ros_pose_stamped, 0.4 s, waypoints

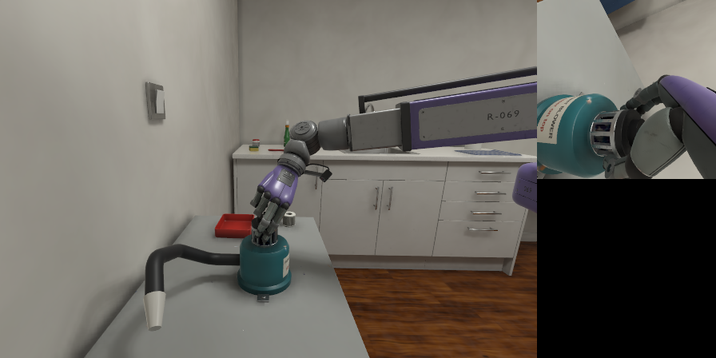R 669 50 125, 46 3 -89, -8 100 0, 56, tips 15 12 122, 24 82 123, 6 82 123, -9 31 78, -18 32 70. Base. Camera 549 565 361, 21 -95 -23, -98 -22 1
pose: {position: {x: 0.6693, y: 0.0502, z: 0.1254}, orientation: {x: -0.040, y: 0.970, z: 0.008, w: 0.238}}
gripper: {position: 0.0556}
thumb: {thumb_x: 0.0150, thumb_y: 0.0116, thumb_z: 0.1219}
index: {index_x: 0.0237, index_y: 0.0825, index_z: 0.1230}
middle: {middle_x: 0.0060, middle_y: 0.0818, middle_z: 0.1228}
ring: {ring_x: -0.0088, ring_y: 0.0311, ring_z: 0.0783}
little: {little_x: -0.0180, little_y: 0.0318, little_z: 0.0698}
base: {forward: 0.0000, left: 0.0000, turn_left: 0.000}

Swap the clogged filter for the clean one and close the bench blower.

gripper: {position: 0.0403}
thumb: {thumb_x: 0.0150, thumb_y: 0.0166, thumb_z: 0.1221}
index: {index_x: 0.0228, index_y: 0.0812, index_z: 0.1231}
middle: {middle_x: 0.0062, middle_y: 0.0788, middle_z: 0.1229}
ring: {ring_x: -0.0088, ring_y: 0.0313, ring_z: 0.0774}
little: {little_x: -0.0174, little_y: 0.0324, little_z: 0.0699}
base: {forward: 0.0001, left: 0.0000, turn_left: 0.000}
